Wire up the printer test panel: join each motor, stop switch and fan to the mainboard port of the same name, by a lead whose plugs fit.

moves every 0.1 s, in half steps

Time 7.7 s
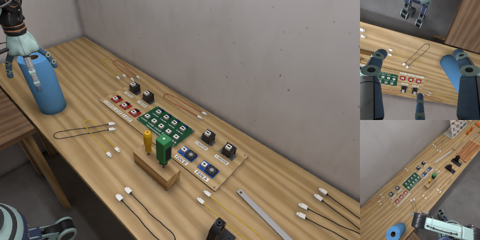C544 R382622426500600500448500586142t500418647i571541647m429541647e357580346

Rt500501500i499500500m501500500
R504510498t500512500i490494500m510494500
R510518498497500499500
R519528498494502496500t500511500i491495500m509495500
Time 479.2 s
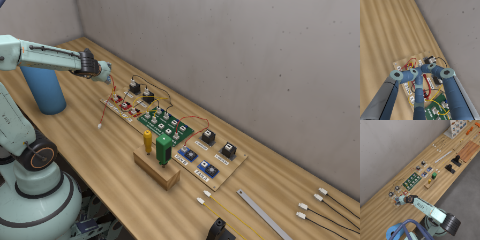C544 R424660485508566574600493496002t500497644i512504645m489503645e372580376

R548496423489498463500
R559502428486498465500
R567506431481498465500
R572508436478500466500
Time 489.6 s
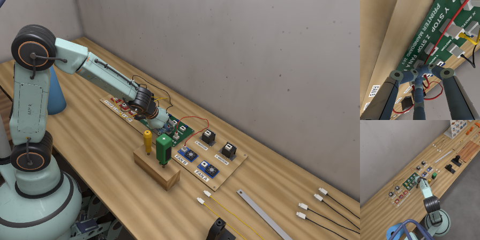C544 R494696437538588529557453568001t500498643i512504645m489503646e405585404

R500500500t500497500i502502500m498502500
Rt500495500i504502500m496503500
R501498502499498503500t500488502i505505501m496505500
R503492505492498512500t500489502i505505501
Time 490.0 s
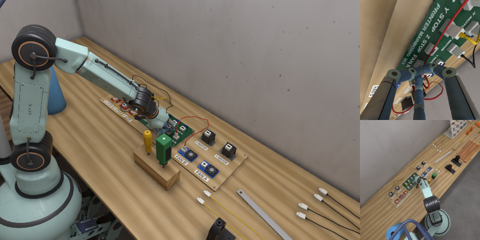C544 R494696438537588529557454568011t500492644i516507645m485506646e405585404

R506486508485500520500t500491503i501503501m499503501
R508484507480500524500t500495502i498500501
R510484507478500528500t500502502i496499501m504499501
R510484507478502528500i496498500m505498500
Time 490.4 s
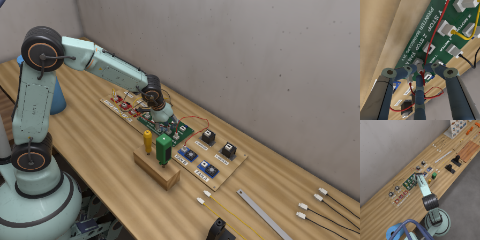C544 R495693439521596517563474573019t500484647i516509647m484508647e410587407

R510486507481502526500t500505500i495497500m505498500
R506490504490500516500t500506500i495497500m505497500
Rt500506500i495497500m505498500
Rt500506500i495497500m505498500
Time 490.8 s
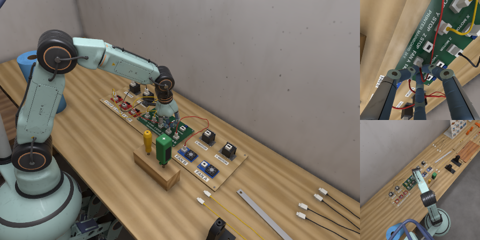C544 R496691439509599507566488574006t500491647i511506647m490505647e416590409

R498502501500500500500t500506500i495497500m506497500
Rt500501499i495497499m505497499
Ri499499499m506496499
Rt500506497i494496496m506496496
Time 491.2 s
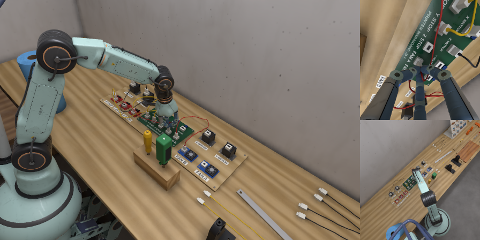C544 R496691439509599507566488574001t500492647i509505648m493504648e416590409

R500506500t500510496i491494494m509495494
R499506498i490495495
R499506498i490494495m509495494
R497508499t500509496i489493494m510494494
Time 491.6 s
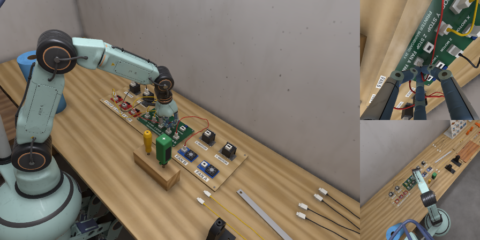C544 R496691439509599507566488574000t500494647i509506647m494504647e416590409

R497512499t500510495i488492493m511493493
R497516499i487492492m513492492
R499522498t500511494i486491492
R499528498t500512494i485490491m514491491
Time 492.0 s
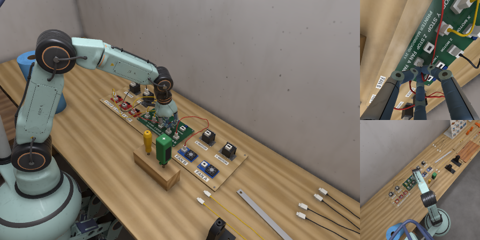C544 R496691439510599508566487574000t500495647i509506647m494505647e416590409

R497530499t500512493i484489490m515490489
R498526501t500513493i483489490m517490489
Rt500514492i482488489m518489488
Ri481488488m519488487
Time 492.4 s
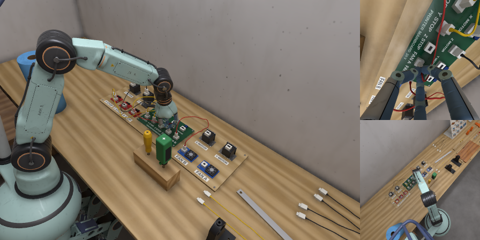C544 R495692439510599508566487574000t500496647i509506647m494505647e416590409

Rt500515491i480487487m520488486
Rt500516490i479486486m521487485
Rt500517490i478486485m522487484
Ri477485484m523486483
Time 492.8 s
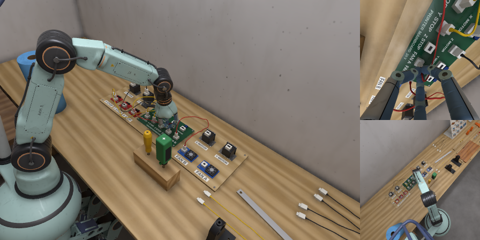C544 R495692439510599508566487574000t500496646i509506646m494504647e416590409

Rt500518489i476485484
hold
hold
hold
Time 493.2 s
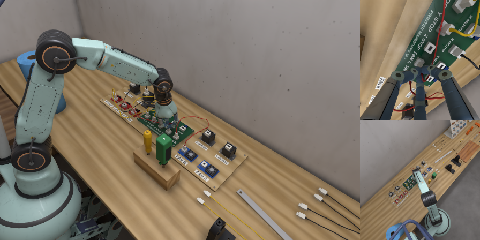C544 R495692439510599508566487574000t500496646i508506646m494504647e416590409

hold
hold
hold
hold
